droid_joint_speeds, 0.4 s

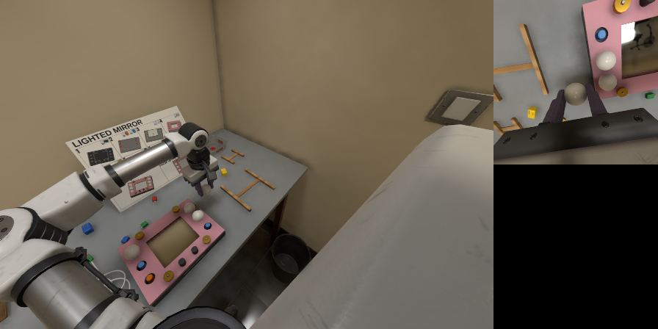R joints -32 97 84 112 82 93 87, 656 -189 104, 1 0 -100, -20 98 0, 38. Torso joints 574. Base. Head -38 40. Camera 237 -52 575, 60 -47 -65, -62 -79 0

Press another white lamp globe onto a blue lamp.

[-0.42, 0.00, -0.11, 0.72, -0.09, -0.03, -0.31, 0.75, 0.000, 0.000, 0.000, 0.000, 0.00, 0.00]
